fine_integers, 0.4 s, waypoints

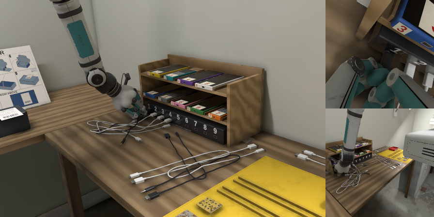R 653 294 19, 66 4 -75, -19 -95 -23, 3, tips 0 -2 139, -21 7 90, 2 14 148, 12 2 116, 11 -9 115. Base. Camera 159 -779 459, 45 82 -34, 86 -50 -7
65339,29361,1877,-27803,3954,-10464,341,0,-240,13861,-2075,750,9029,218,1389,14768,1244,238,11626,1060,-866,11483,0,0,0

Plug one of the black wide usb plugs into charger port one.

66226,29518,2087,-27731,3959,-10567,0,0,258,13546,-2008,677,9332,475,673,14621,1155,-463,11058,1364,-278,10910,-7,-1,1
